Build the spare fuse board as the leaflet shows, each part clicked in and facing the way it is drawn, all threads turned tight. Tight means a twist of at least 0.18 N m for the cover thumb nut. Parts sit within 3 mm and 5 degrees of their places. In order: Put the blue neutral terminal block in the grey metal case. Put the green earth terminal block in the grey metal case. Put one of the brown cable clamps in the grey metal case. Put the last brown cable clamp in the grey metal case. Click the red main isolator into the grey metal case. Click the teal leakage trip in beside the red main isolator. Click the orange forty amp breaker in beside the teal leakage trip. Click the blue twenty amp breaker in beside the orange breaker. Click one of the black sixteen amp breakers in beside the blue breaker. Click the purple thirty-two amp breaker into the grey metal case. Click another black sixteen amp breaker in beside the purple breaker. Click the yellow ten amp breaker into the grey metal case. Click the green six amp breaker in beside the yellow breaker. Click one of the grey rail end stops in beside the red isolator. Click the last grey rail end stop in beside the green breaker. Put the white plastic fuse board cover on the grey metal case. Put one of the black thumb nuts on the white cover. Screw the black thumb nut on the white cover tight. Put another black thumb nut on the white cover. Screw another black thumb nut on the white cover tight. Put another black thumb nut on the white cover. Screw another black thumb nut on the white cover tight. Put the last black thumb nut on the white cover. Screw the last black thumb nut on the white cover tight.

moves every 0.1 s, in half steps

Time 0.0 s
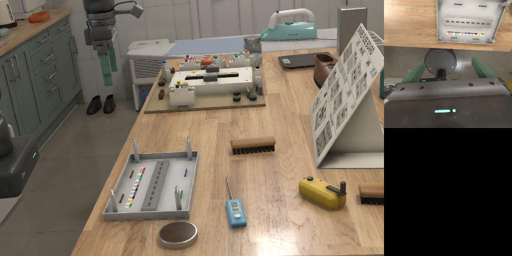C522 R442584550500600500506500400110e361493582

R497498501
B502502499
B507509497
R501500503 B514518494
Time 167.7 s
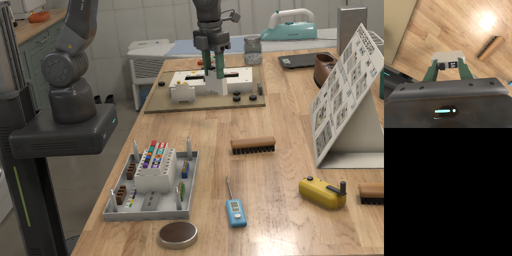C522 R504606602500600501562501422044e432500639

R453498402497474501500
R453498402500474500500
R453498402500476500500
R452498404498476499500
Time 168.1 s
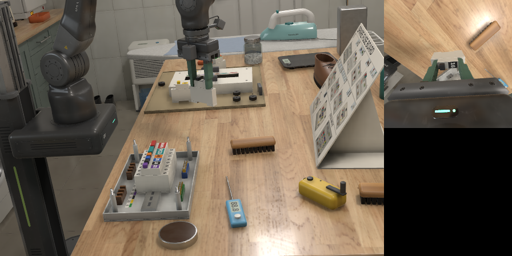C522 R495606581500600501576500435044e430501630

R452498404497476501500
R452496404499476502500
R452498404500474500500
R452498404498474499500
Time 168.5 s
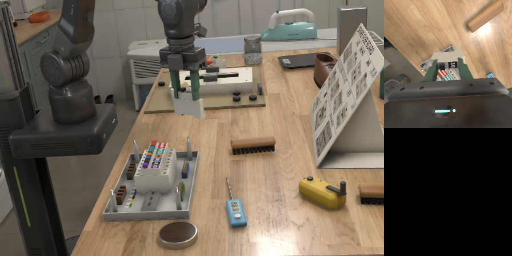C522 R485606559500600501587500450044e429503620

R452498404498476499500
R454498405499476502500
R452500404499476502500
R454504405498474499500
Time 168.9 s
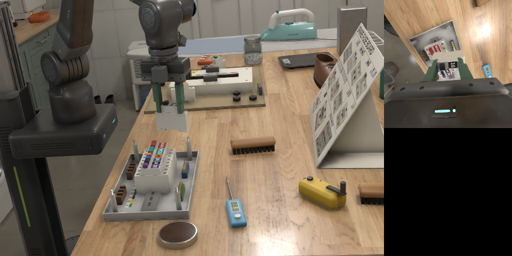C522 R475606538500600501594501467044e429507609

R452504404498474499500
R454506405500476500500
R455512406500476500500
R459522415498478499500
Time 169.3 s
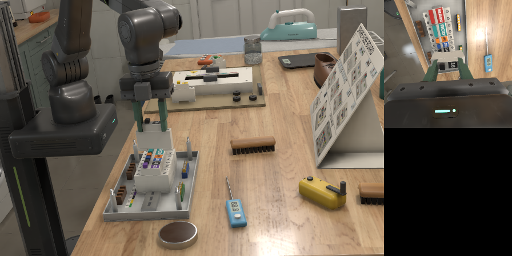C522 R465609517500600501599500485044e428514596

R464530430497482501500
R478544460497490501500
R491558487500496500500
R499564502
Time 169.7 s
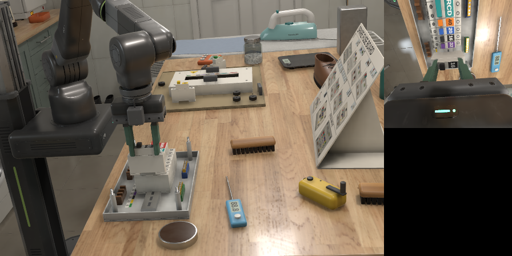C522 R462620509500600501600500492044e429520587

R499562502
R499550502
R499536502
R498518503
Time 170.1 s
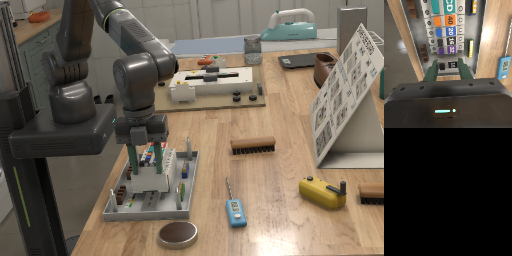C522 R462630509500600501600500492044e431525583

hold
hold
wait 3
R500498504
R498498506
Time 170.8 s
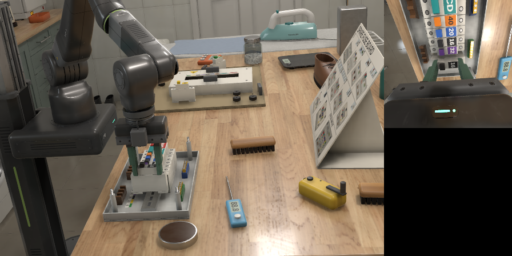C522 R462630509500600501600500492044e431525583

R498496506
hold
hold
R499498502
R500500504
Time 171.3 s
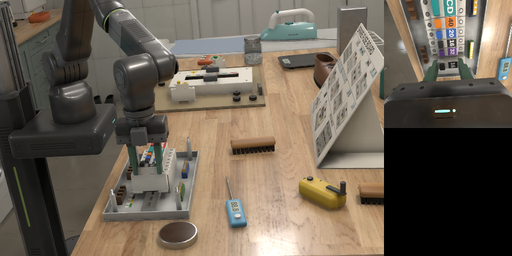C522 R462630510500600501600500492044e431524584

R499506509
R500510512
R501514510
R500516507
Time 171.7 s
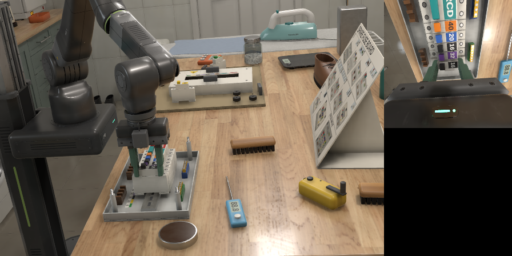C522 R462633511500600501600500492044e432525584

R498518503
R498520503
R499528502
R498534503
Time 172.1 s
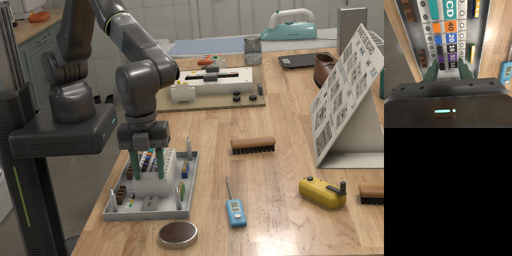C522 R462634511500600500600500492044e432525583

R498534503
R498530503
R498516503
R498504503
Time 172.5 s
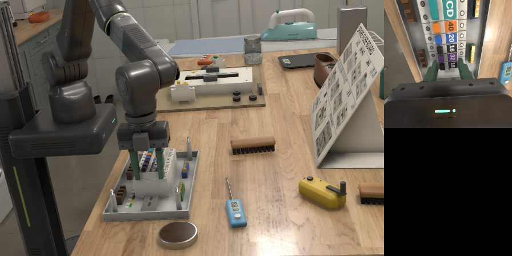C522 R462634511500600500600500492044e432525583

R498496503
R498492503
hold
hold
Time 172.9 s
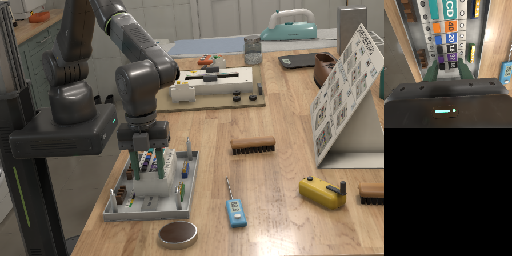C522 R462634511500600500600500492044e432525584

R498492503500500500510
R498492503500500500507
hold
hold
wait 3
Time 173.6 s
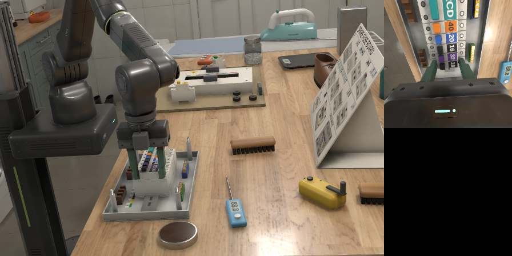C522 R462633511500600500600500492051e432524584

hold
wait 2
R499498502
hold
hold
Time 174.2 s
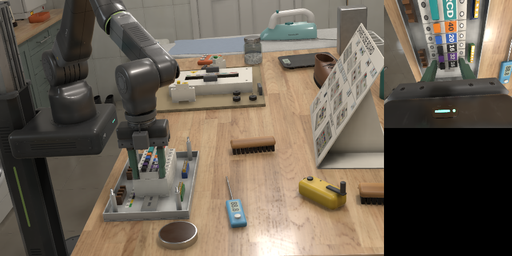C522 R462633511500600500600500492051e432525584

R499482502
R500462504
R499446513
R501440529500500500506
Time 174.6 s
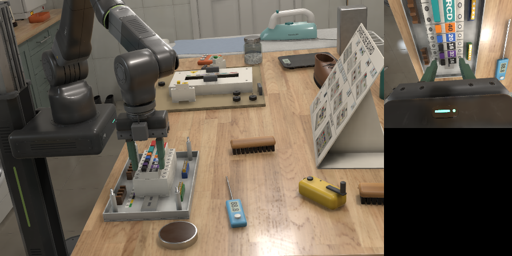C522 R462627512500600500600500492051e430521586

R505446560
R508460592
R510472608
R511482611
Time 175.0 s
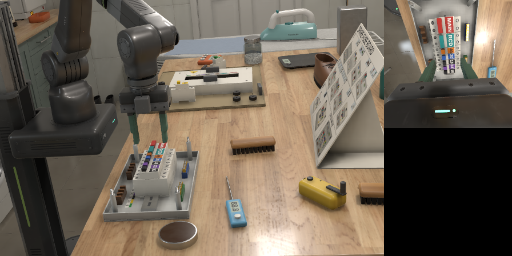C522 R464618529500600500600500492057e427511600

R510488612
R510492612
R510494612
R511496611
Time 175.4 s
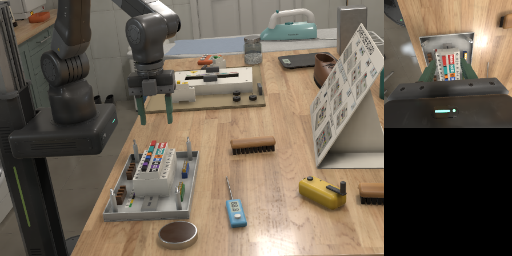C522 R466616553500600500600500492057e424502615

R510496612
R511498613
R511498613
R511498611
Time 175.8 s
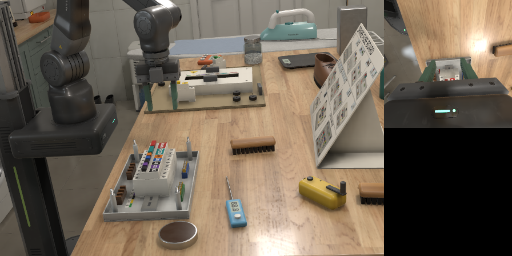C522 R469616577500600500600500492057e420497628

R511498611
R511500613
R510500612
R511498611
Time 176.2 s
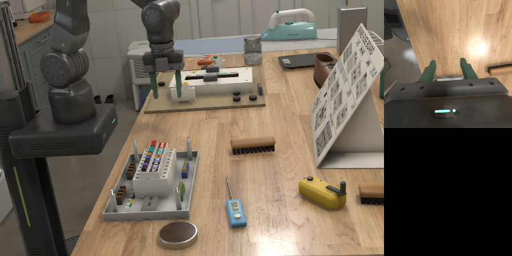C522 R471616601500600499600500492057e415494639

R511498611
R512500612
R512500612
R512500612
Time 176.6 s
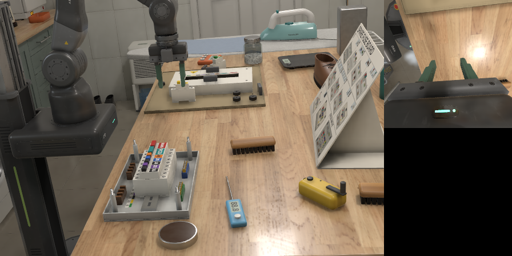C522 R473616625500600499600500492057e411492647

R512502612
R512504612
R513506610
R513510610
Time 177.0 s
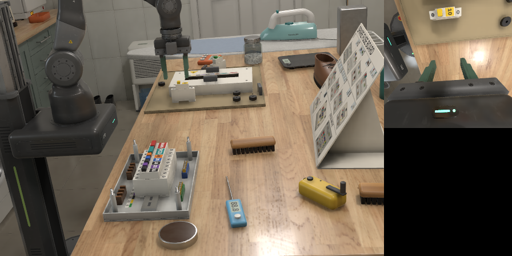C522 R476617649500600499600500492057e411492654

R513516607
R511522599
R507526571
R506524539
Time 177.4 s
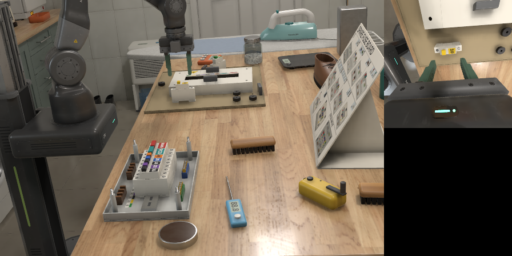C522 R477621669500600499600500492057e416494661

R505514515
hold
R500500500
hold
R498500499
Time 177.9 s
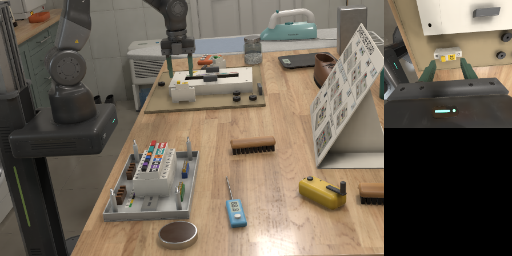C522 R478623671500600500600500492057e418495663

hold
hold
R498500496
hold
R499500497
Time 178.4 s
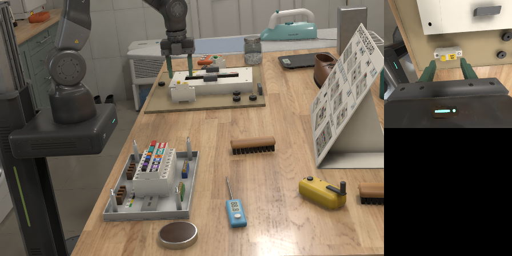C522 R478623671500600500600500492057e418495663

hold
hold
R500510500500498500500
R499522502
R499534502
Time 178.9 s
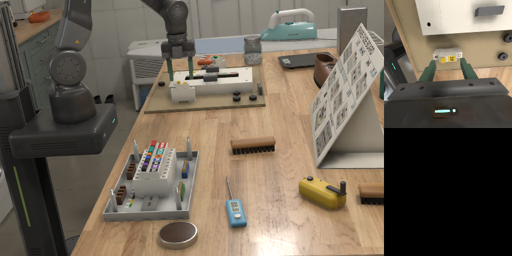C522 R478627671500600500600500493057e420496664

R498540499
R498536499
R498526499
R498512499
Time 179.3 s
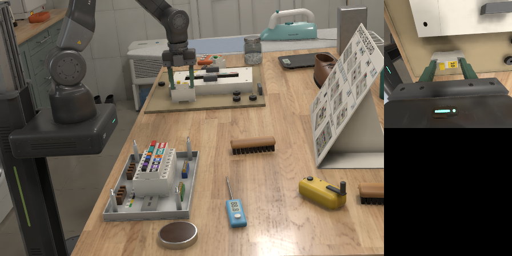C522 R478634671500600500600500493057e426498666

R498504499
R498500499500500500460
R498500499500500500460
R498500499500500500460
R498500499500500500460
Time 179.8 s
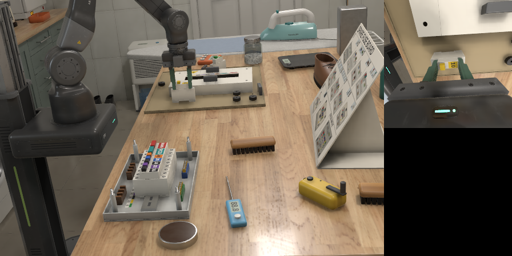C522 R478634671500600500600500493044e426498666

R500500500500500500490
R500500500500500500490
R500500500500500500490
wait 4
R500484500
R500464500
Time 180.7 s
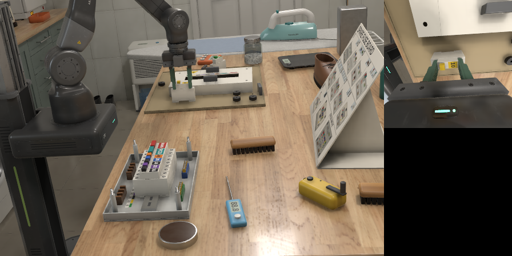C522 R478633671500600500600500493044e425498666

R498436499
R496414495
R496414481
R494426461
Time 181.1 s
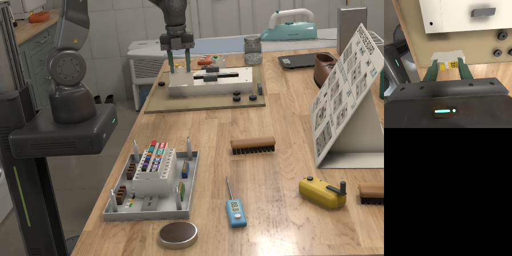C522 R478617670500600500600500493044e413493660

R492446431
R490462406
R489476394
R487482390
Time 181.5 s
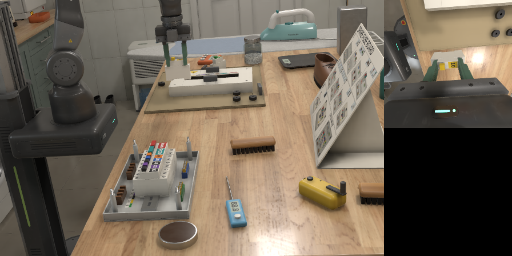C522 R476608652500600501600500493044e404491653

R487488390
R487492390
R488496391
R489498389
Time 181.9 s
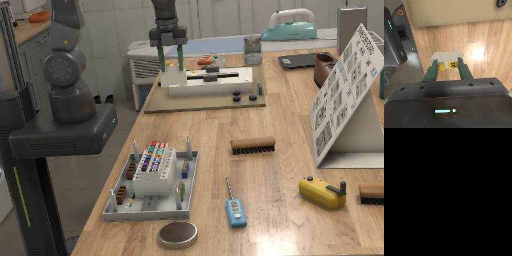C522 R474606628500600501600500493044e403491648

R489500389
R488500388
R487500390
R488500391
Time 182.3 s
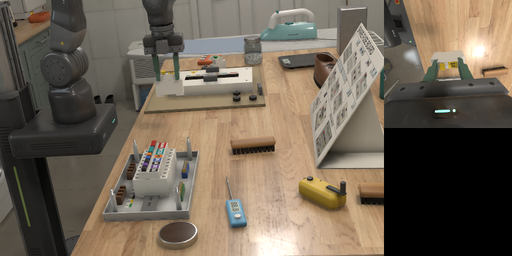C522 R471606605500600501600500493044e407492643

R488500391
R488502388
R488502388
R488500391
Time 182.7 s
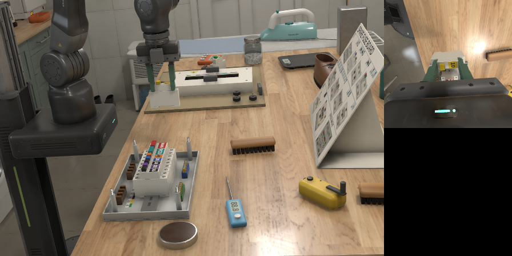C522 R469606581500600501600500493044e414494633

R488500391
R488500391
R488500391
R487500393498502499500
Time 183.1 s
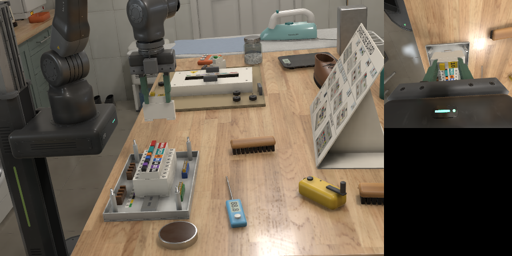C522 R467606557500600501600500493044e419499620

R487502393
R487502393
R486502394
R488504395
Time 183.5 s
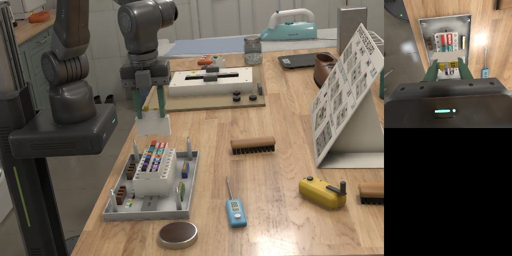C522 R464606533500600501600500492044e424506606

R488508395
R488512395
R489520405
R491530421
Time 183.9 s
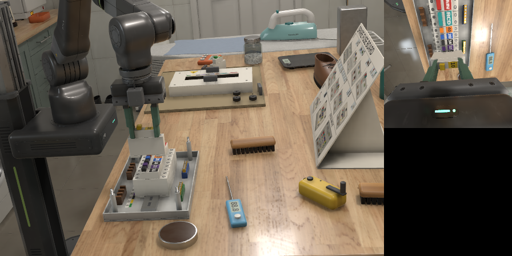C522 R462610511500600501600500492044e427517590

R494546454
R495558485
R497562501
R498560503
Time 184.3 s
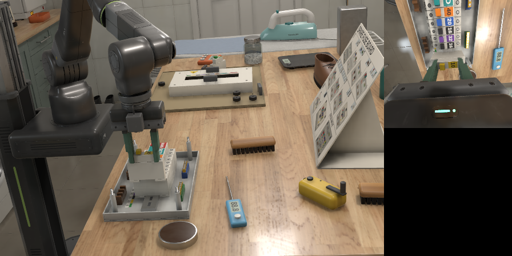C522 R462622504500600500600500492044e430524583

R499552502
R499538502
R498518503
hold
